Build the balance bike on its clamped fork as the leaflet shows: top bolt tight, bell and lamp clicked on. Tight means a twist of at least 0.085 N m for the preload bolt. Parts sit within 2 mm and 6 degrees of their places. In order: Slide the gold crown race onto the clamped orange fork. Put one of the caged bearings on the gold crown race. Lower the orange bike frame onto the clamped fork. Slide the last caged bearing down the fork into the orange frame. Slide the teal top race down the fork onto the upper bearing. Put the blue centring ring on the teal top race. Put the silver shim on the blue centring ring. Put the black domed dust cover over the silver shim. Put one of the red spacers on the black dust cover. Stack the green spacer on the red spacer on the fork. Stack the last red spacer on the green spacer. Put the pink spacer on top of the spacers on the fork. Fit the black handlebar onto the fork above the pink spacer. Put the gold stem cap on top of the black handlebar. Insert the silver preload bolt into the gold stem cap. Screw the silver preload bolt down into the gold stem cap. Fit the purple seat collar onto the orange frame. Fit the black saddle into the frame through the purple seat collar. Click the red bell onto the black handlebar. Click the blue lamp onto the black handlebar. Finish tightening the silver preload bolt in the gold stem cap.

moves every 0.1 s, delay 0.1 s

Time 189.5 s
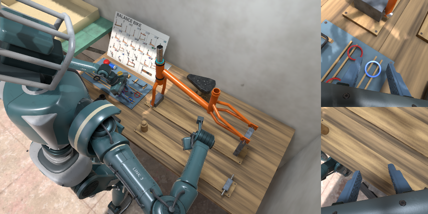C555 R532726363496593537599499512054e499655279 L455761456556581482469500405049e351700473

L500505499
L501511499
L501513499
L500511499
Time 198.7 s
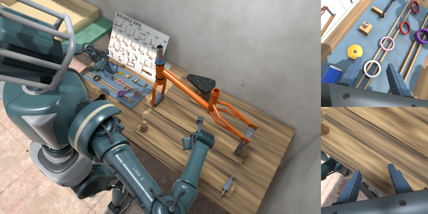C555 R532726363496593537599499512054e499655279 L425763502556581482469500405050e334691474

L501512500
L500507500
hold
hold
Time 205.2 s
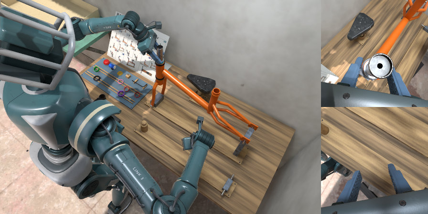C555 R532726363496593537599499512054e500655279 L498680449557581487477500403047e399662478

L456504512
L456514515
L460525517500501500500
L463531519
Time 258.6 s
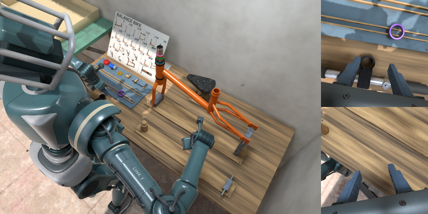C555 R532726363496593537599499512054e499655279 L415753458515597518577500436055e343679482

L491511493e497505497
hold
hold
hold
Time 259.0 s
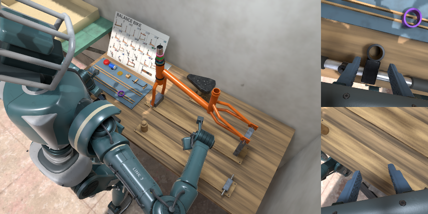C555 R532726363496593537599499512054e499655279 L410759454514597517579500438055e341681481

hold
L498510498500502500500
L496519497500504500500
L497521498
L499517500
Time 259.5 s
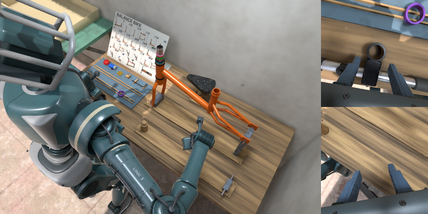C555 R532726363496593537599499512054e499655279 L409763454514597517577500436055e341682481

L499511500
hold
hold
L500499500500500500465
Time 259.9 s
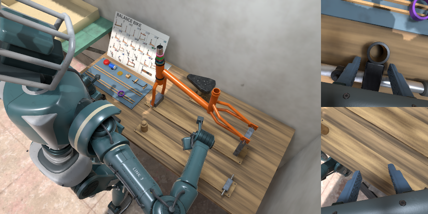C555 R532726363496593537599499512054e499655279 L409768454515597517576500435055e341685480

hold
L500500500
hold
hold
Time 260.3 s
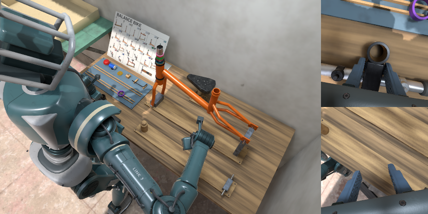C555 R532726363496593537599499512054e499655279 L409768454515597517576500435034e341684480

hold
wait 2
L503486502
L508471505500501500500
L518463509500506500500e508481509
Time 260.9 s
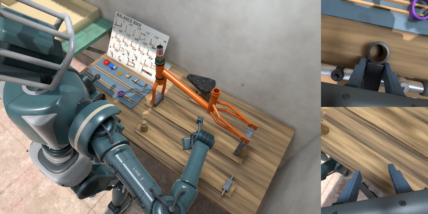C555 R532726363496593537599499512054e499655279 L409766454515597517576500435034e341684480

L527462511500511500500e515479511
L533461513500514500500e519479511
L535462514500514500500e521480510
L534461513500514500500e521479509
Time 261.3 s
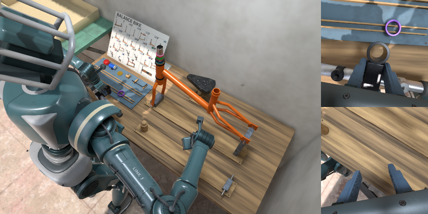C555 R532726363496593537599499512054e499655279 L419750458517597515566500425034e346675484

L534459511500513500500
L533458509500511500500
L532458507500511500500
L528461505500513500500
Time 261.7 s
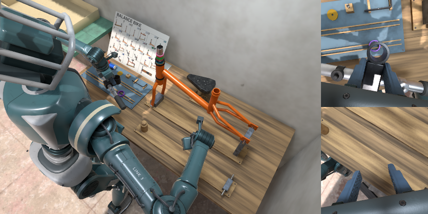C555 R532726363496593537599499512054e499655279 L433734462519597512551500414034e356667487

L524464503500516500500
L522465502500517500500
L522465501500517500500
L523463500500517500500e518481500
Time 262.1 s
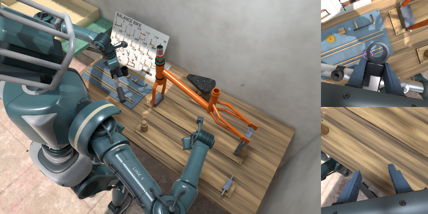C555 R532726363496593537599499512054e499655279 L444718464521598507531500405034e364659488

Re501499500 L523461500500517500500e519480499
L524458499500517500500e519481498
L524457498500518500500e523482496
L525456498500518500500e525480494
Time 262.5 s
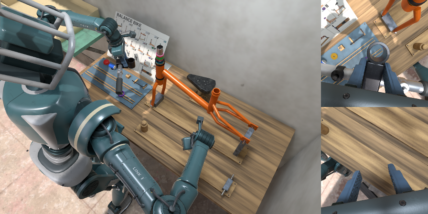C555 R532726363496593537599499512054e500655279 L456699464522598500501500400034e372651488

L525455499500518500500
L525455499500518500500
L525455498500517499500
L525456498500517499500
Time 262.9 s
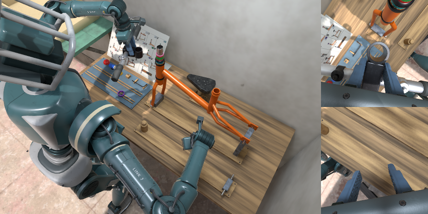C555 R532726363496593537599499512054e499656279 L467680463521598493472499404034e384643484

L524456499501518500500
L521463498501517500500
L521469496500516500500
L526476491500511500500
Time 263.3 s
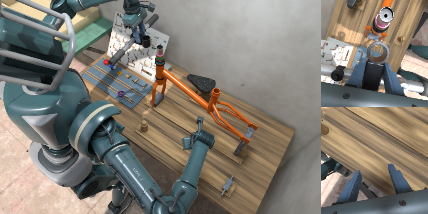C555 R532726363496593537599499512054e499656279 L477662461519597488447500415034e396635477

L531484485501505500500
L528495483
L521504486
L510504493
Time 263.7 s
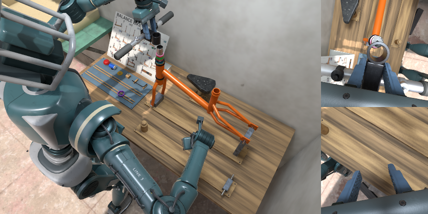C555 R532726363496593537599499512054e499656279 L489655455517598486438500422034e410630466

hold
L500499500
L500499500
L500499500500500500500
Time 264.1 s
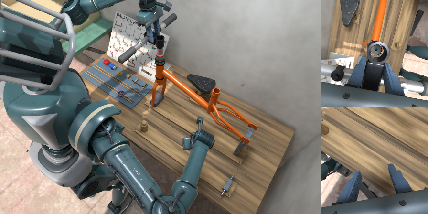C555 R532726363496593537599499512054e499656279 L492656454517598486438500421034e412630464

L499500500500499500500
L499502499500498500500
L500504499500498500500
L500506500
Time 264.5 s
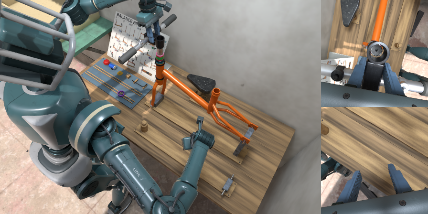C555 R532726363496593537599499512054e499656279 L492657453518597486440500420034e412631465

L499509500
L499511500500500501500
L501514500
L500513500
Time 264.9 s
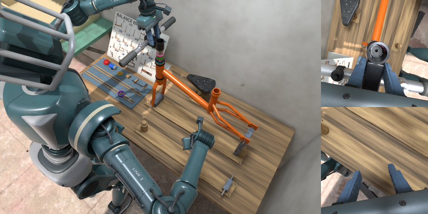C555 R531726363496593537599499512054e499656279 L492661453518597486440500420034e411633466

L500512500
L500511500
L500506500
hold
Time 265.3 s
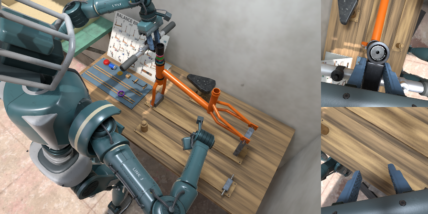C555 R532726363496593537599499512054e499656279 L492667453517597486440499420034e410636468

hold
hold
L501501500501499500514
hold
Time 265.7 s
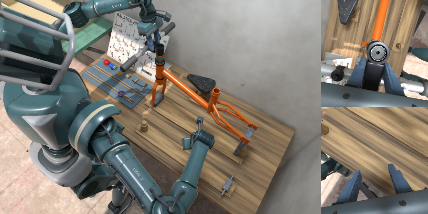C555 R532726363496593537599499512054e499656279 L492668453518597486440499420034e410636468

hold
hold
L499492500
L500477500
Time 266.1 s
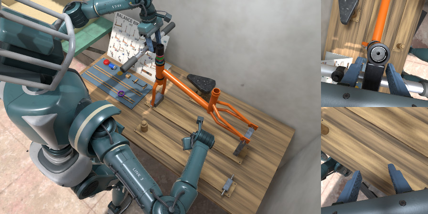C555 R532726363496593537599499512054e499656279 L492668453518598487441500419048e410636468

L494467504
L482467512
L471480523
L464499529
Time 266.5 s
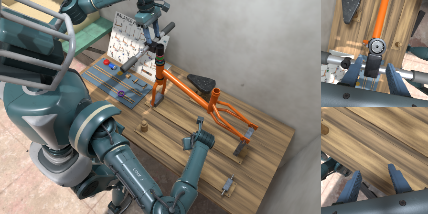C555 R532726363496593537599499512054e499656279 L489656456518598487441500419048e409630467

L464517529499501500500
L470531525498501499500
L475540522
L479543520499500499500
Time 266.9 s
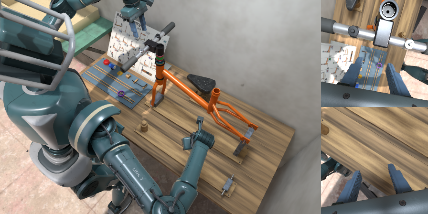C555 R531726363496593537599499512054e499656279 L475659467518597486440500420048e393636479

L481545520499500498500
L482546519499501498500
L482546519499501498500
L482545519
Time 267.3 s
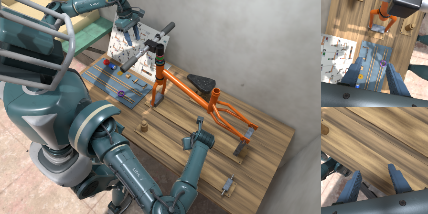C555 R532726363496593537599499512054e499656279 L466681477521596484440500420048e381648486

L481545519498500499500
L481546519498500498500
L481546519499501498500
L481544518499501498500e480517500
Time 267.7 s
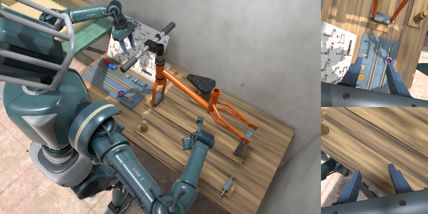C555 R532726363496593537599499512054e499656279 L458702486524595482440500420048e370659488

L482544519
L481545519499500499500
L481546519498500498500
L481546519499500498500
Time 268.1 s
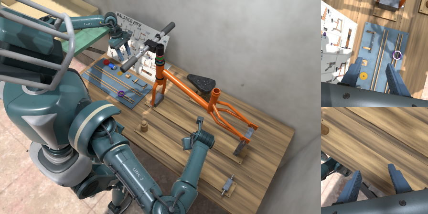C555 R532726363496593537599499512054e499655279 L450721494526595480439500421048e362667487

L481545519499501498500
L482545518499501498500
L483545518499500498500
L483546517
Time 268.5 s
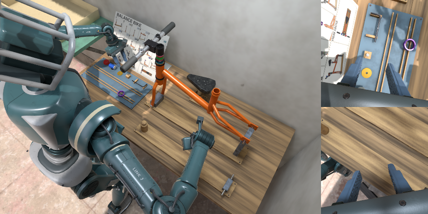C555 R532726363496593537599499512054e499655279 L442742503529593477438500421048e358676485

L485541514500500500500
L490533510
L494522506
L497509502
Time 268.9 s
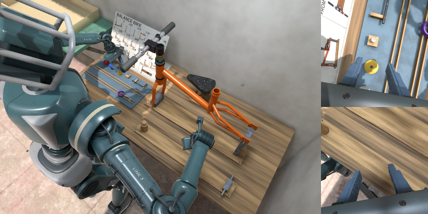C555 R532726363496593537599499512054e499655279 L436760510529593476438500421048e360684483

hold
hold
hold
L501508501
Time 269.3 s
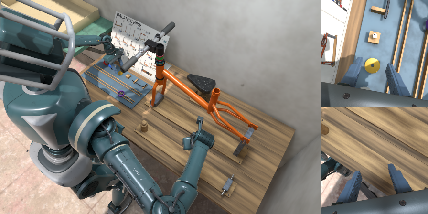C555 R532726363496593537599499512054e499655279 L435762510529593477438500421048e361685482

L501516501
L500518500
L500514501
L500508500
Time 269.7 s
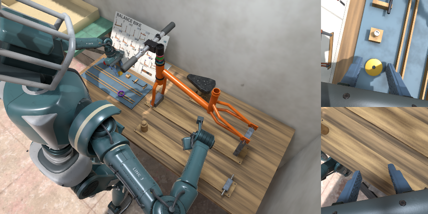C555 R532726363496593537599499512054e499655279 L435768511529593477438500421048e363687481

hold
hold
hold
L500500500500500500480
hold
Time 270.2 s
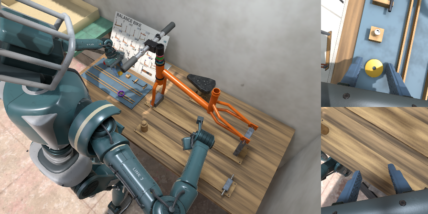C555 R532726363496593537599499512054e499655279 L435769511530593477438500421048e364689481

hold
hold
hold
hold
L500500500500500500492
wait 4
L500484500
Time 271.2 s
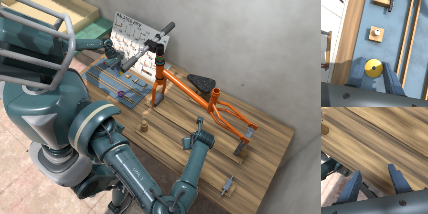C555 R532726363496593537599499512054e499655279 L435769511530593477438500421035e364689481

L501466499
L506454495
L511451489
L515450485
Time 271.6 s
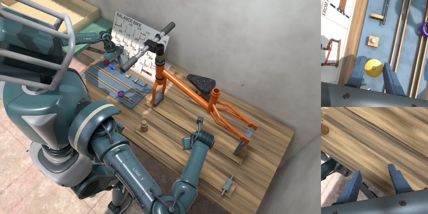C555 R531726363496593537599499512054e499655279 L437754509530593477438500421035e359683483

L518451482
L519451481
L518452481e503479505
L518452481e506478505
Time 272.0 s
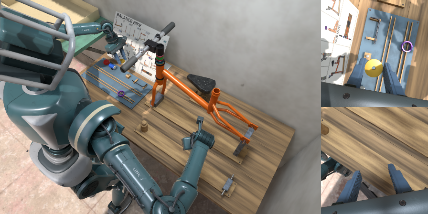C555 R532726363496593537599499512054e499655279 L444732501529593477438500421035e358674486

L519451481
L519452480
L519452480
L519452481
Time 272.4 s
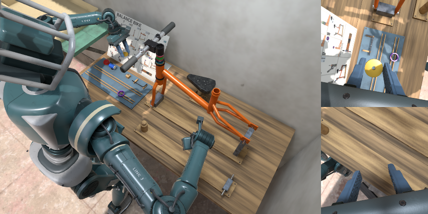C555 R532726363496593537599499512054e499655279 L452711492529593477438500421035e361665488

L519452482
L519451481
L519451481
L519451481
